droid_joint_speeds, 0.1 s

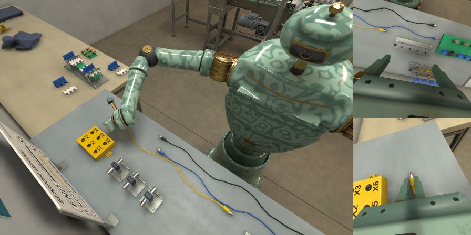R joints 113 69 -117 98 92 -119 -17, 492 -573 876, -1 -72 -70, -100 1 0, 13. L joints 136 37 -99 83 162 -131 95, 539 222 1113, 0 0 -100, 0 100 0, 110. Torso joints 222. Base. Camera 682 -21 1531, -47 -38 -79, -61 79 -2

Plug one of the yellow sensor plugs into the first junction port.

[0.00, -0.01, 0.00, -0.01, 0.00, 0.00, 0.00, 1.00, 0.00, 0.00, 0.00, -0.01, 0.00, 0.00, 0.00, 0.00, 0.000, 0.000, 0.000, 0.00]
